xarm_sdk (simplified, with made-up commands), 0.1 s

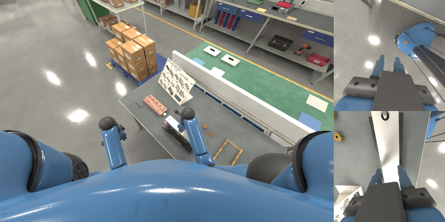R 394 -115 159, 1 1 -100, -76 64 0, 46. L 324 304 179, 0 0 -100, -60 -80 0, 30. Base. Head 0 60. Camera 97 0 928, 50 0 -87, 0 -100 0
right.set_servo_cartesian([393.8, -115.3, 158.9, -179.9, 0.6, -130.1])
right.set_gripper_position(416)
left.set_servo_cartesian([323.9, 303.9, 179.0, 179.9, 0.0, -36.9])
left.set_gripper_position(268)
base.move(0.0, 0.0, 0.0)
head.move(0.1, 60.0)

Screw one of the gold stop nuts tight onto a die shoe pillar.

right.set_servo_cartesian([401.0, -138.3, 167.6, -179.9, 0.6, -116.1])
right.set_gripper_position(412)
left.set_servo_cartesian([323.8, 303.7, 179.1, 179.9, 0.0, -36.9])
base.move(-0.1, -0.1, 0.0)
